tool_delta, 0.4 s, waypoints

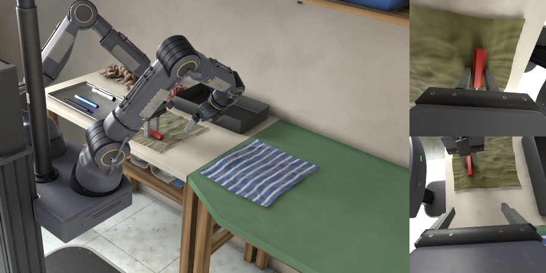R 32 799 1524, -42 84 35, 64 0 77, 110. L -142 906 1637, 0 100 0, -64 0 -77, 32. Base. Camera 919, 3 49 87, 100 -7 0

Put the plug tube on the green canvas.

R500500500500500500500 L499500486500500500507 B500500500
